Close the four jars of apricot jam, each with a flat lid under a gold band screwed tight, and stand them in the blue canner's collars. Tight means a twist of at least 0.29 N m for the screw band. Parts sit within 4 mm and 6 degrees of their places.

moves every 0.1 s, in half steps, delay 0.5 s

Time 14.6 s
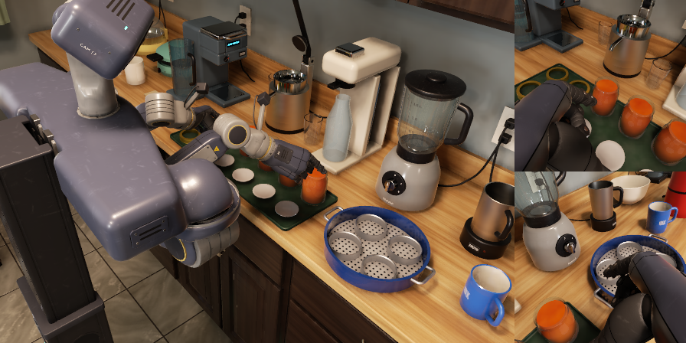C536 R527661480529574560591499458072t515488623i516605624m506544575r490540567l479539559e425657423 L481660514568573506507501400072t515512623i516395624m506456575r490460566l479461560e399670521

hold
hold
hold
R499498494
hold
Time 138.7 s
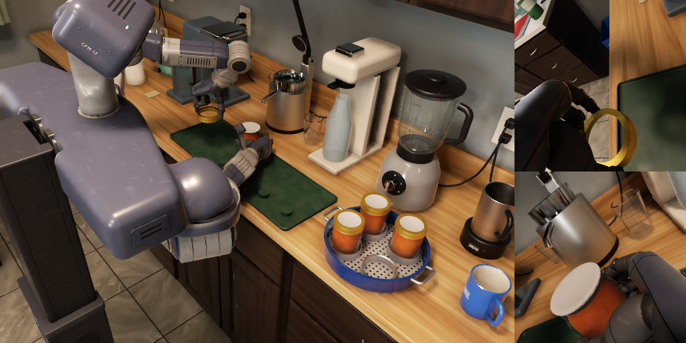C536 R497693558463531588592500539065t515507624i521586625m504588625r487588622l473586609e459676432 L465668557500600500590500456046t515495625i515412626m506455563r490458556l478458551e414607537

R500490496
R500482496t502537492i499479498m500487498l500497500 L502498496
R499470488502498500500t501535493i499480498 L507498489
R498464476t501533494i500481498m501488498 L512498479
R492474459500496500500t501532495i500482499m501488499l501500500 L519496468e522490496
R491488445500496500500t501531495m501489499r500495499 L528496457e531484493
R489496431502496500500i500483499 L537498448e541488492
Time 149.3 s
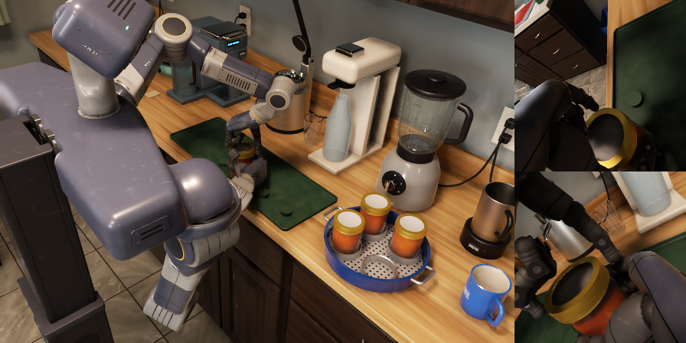C536 R492690523457531585589500545063t515507624i522585625m504586625r487587622l473583609e457693399 L492676522499600501590501455054t515500625i515407626m506456574r490460566l479461560e448597524

L498500498500608500500t499482499i501518499m500500497r500500497l501499497e433524540
L500500498500608500500t499482499i501518499m500500497r500500497e416540548
L500500498500610498500m500500497l500500498e398548546
L500500496498610498500m500500497r500500497l500500498e381556539
L500500496500608498500e374552526
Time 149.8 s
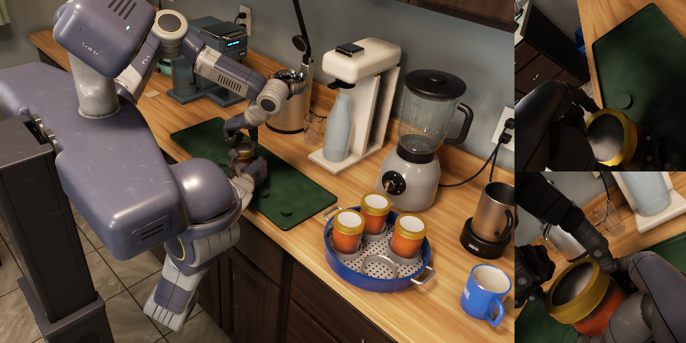C536 R492690523457531585589500545063t515507624i522585625m504586625r487587622l473583609e457693399 L492676522499600500561500421046t516495625i515412626m506456572r490460564l479461557e441595527

L500498498500604498500m500500497r500499497l500499498
L500498496500600500500e389510496
L500500496500590498500m500500497l500499498
L500500496498576498500m500499498r499499499
L500498498498568500500
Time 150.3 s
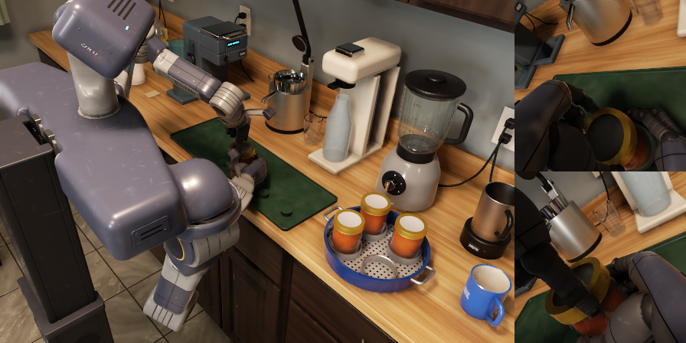C536 R492690523457531585589500545063t515507624i522585625m504586625r487587622l473583609e457693399 L492677522499600499462499407045t516494625i514411625m506456567r490460560l479460554e413608537

Rt500533495i499484499m500490499l501499500 L500498498498568500500
L500498498498568498500i502520500m500499499r500499499
L500498498498568498500e492544503
Rt500534494i500483498 L500498498498572500500e513544507
L500498496500580500500
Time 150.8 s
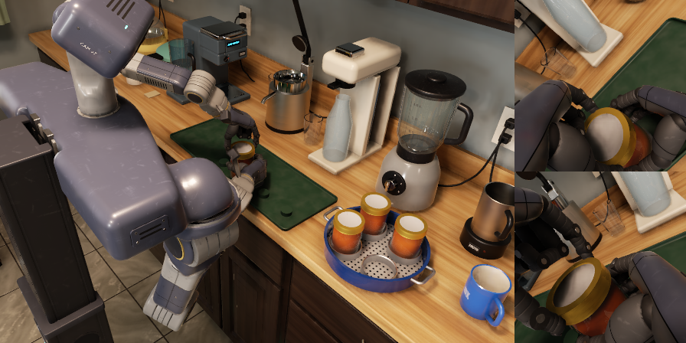C536 R492690523457531585589500545063t515507624i522585625m504586625r487587622l473583609e457693398 L492677522499600501405499468045t515493625i514411625m506456563r490459557l478459552e392610535

L502500496500588500500e545556512
L500500496500598500500
L500500496500606500500e593524511
L500500496500608500500
L500498496502606500500e606492500
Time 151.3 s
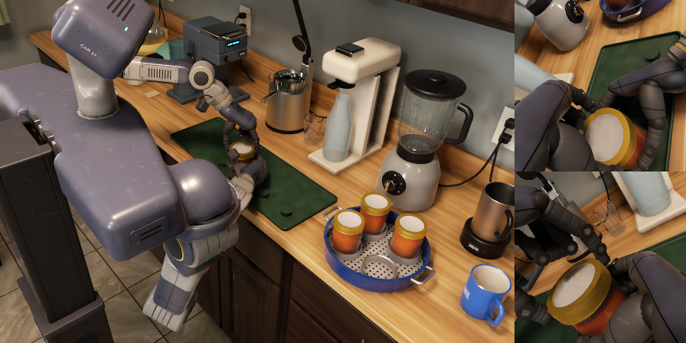C536 R492690523457531585589500545063t515507624i521585625m504586625r487587622l473583609e457693399 L492677522499600500406499533046t515494625i514411626m506455562r490458556l478459551e392623536

Rt499533495i499484499 L500498496502586500500
L498498496502560502500t495481499i504518499r500499499
L498500498500532502500t492481499i503517499
Rt496531495r501495500l499499501
L500500500502504500500t489482498
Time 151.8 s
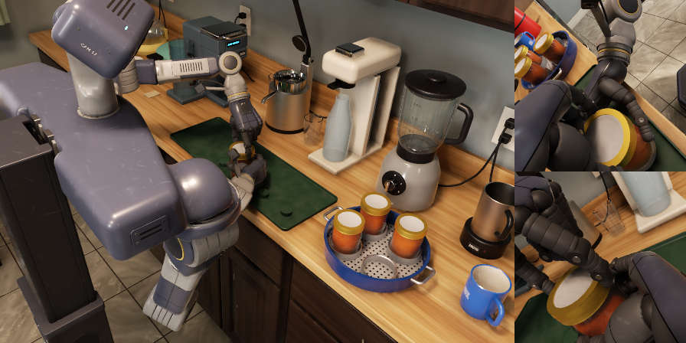C536 R492690523458531585589500545063t516507624i522585625m504586625r487587622l473583609e457693399 L492677522500600499473501596046t517495625i513412626m506455562r490458556l478459551e416628538

hold
R500498496500500500500t495531495i500482499m501489499l501499500
hold
Rt493531495l501500500
R496498498
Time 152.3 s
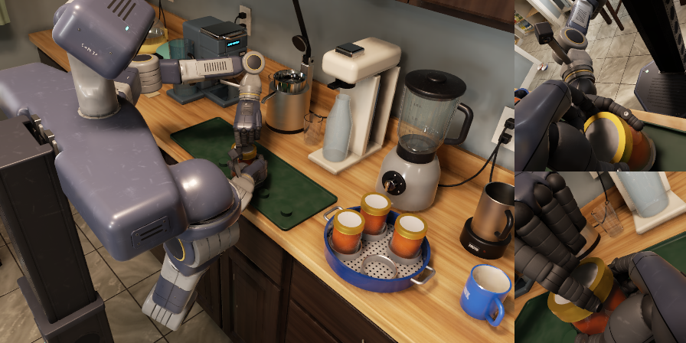C536 R492690523459531586590500544063t518508625i521586625m503587625r487587622l473582609e457693399 L492677522500600499510501600045t521494625i514413626m506455562r490457556l478459551e424628537

R496500498t496528496i500484499m501490499 Lt495486499i502516499
Rt497513499i500493500m500495500r500498500 Lt497494500i501507500
Rt501500500i500501500m500501500r500501500 Lt500501500i500499500
Rt500498500i500502500m500502500r500502500l500502500 Lt500502500i500498500
Rt500497500i500503500m500503500r500503500l500503500 Lt499503500i500497500
Rt499496500i500503500m500503500r500504500 Lt498503500i499496500
